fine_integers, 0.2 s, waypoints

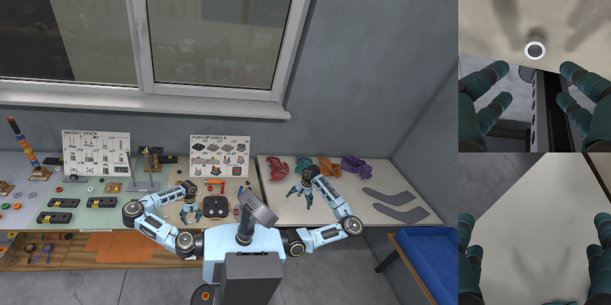R 378 -381 207, -1 0 -100, 65 76 -1, 112, tips 19 -66 131, 19 66 131, -19 66 131, -19 -66 131. L 347 226 55, -23 -6 -97, 26 -97 0, 48, tips 18 32 131, 19 -32 131, -19 -32 131, -19 32 131. Base. Camera -457 186 1236, 76 -12 -64, -7 -99 10
37795,-38134,20707,-10786,-29458,72,11170,1858,-6591,13113,1857,6576,13119,-1857,6576,13119,-1857,-6580,13117,34673,22642,5540,30617,4055,-3776,4806,1827,3178,13126,1857,-3248,13113,-1857,-3229,13100,-1857,3192,13100,0,0,0

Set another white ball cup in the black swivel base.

37798,-38121,20704,-10707,-29496,26,11170,1858,-6583,13117,1857,6567,13123,-1857,6567,13123,-1857,-6567,13123,34823,22670,2645,30623,4098,-3686,3609,1827,2613,13128,1857,-2711,13118,-1857,-2692,13104,-1857,2653,13104,-3,-54,-1
